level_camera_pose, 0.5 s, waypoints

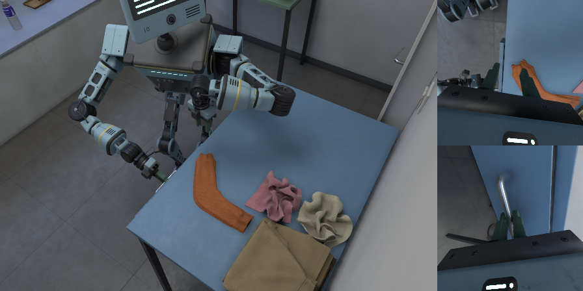R -259 1260 826, 77 39 -51, 32 -92 -22, 12. L -90 1033 950, 0 100 0, 74 0 -67, 42. Base. Camera 1962, -2 77 63, 100 3 0
R435815457577539449532408478012 L477758488500600500574500433042 B500500500

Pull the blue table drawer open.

R403815478577539449531408477000 L477758488500600499574500433042
